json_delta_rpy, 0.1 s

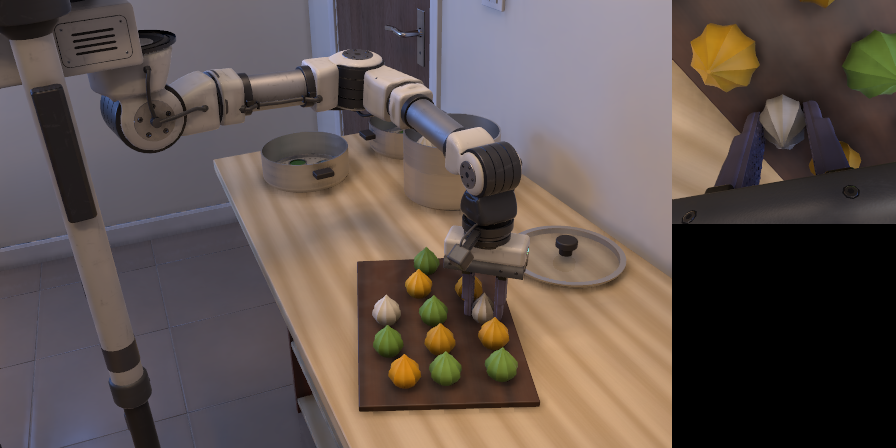R 615 -359 29, 0 -1 -100, -68 74 -1, 32. Base. Camera 94 -1033 644, 35 80 -48, 90 -43 -6

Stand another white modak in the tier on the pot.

{"arm": {"position": {"x": 0.0, "y": -0.1, "z": 12.1}, "grip": 0.27}}
